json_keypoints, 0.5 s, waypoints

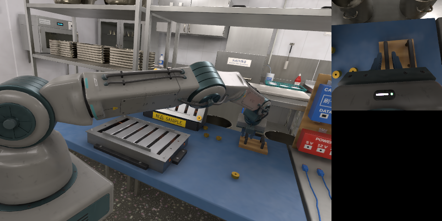R 830 -276 868, 56 10 -83, 19 -98 1, 28. Base. Camera -63 -400 1221, 79 53 -32, 58 -81 11
{"arm": {"points": [762.9, -288.7, 967.2, 825.0, -253.0, 868.0, 834.1, -299.9, 868.3]}, "base": [0.0, 0.0, 0.000]}

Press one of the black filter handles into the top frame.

{"arm": {"points": [762.6, -288.2, 967.3, 827.4, -266.1, 868.2, 831.2, -285.8, 868.4]}}
